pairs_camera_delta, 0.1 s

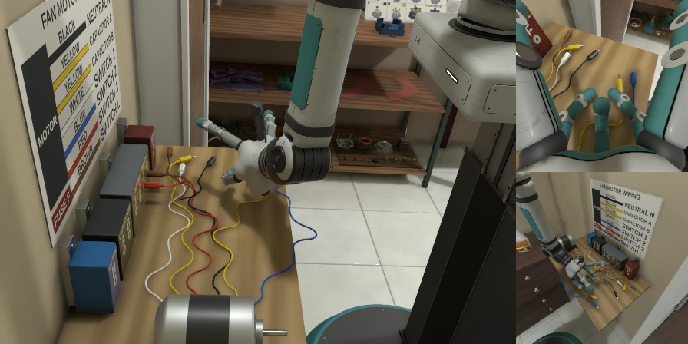R -31 -8 955, -38 5 92, 68 70 24, 89, tips 0 -119 127, 112 -36 129, 11 15 147, 12 -17 93, -17 -6 147. Base. Camera 556, 7 -84 -53

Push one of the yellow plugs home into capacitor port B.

position x=+17 y=+1 z=+10 rotation rx=-0.5 ry=+7.0 rz=+4.4 grip=+1 thumb thumb_x=+0 thumb_y=+0 thumb_z=+0 index index_x=+0 index_y=+0 index_z=+0 middle middle_x=+0 middle_y=+0 middle_z=+0 ring ring_x=+0 ring_y=+0 ring_z=+0 little little_x=+0 little_y=+0 little_z=+0 | base forward=+0 left=+0 turn_left=+0.0
